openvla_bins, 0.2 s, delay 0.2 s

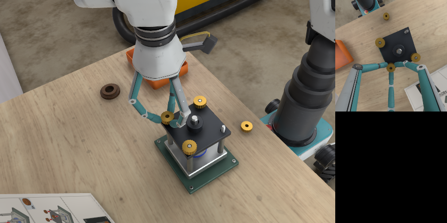R -1 11 581, 8 61 79, -36 75 -55, 22, tips 0 -18 198, 15 8 198, -14 9 198. Camera 594, -8 -61 -79

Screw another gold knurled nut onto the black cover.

128 128 128 134 179 193 10 128 128 128 128 128 128 128 128 128
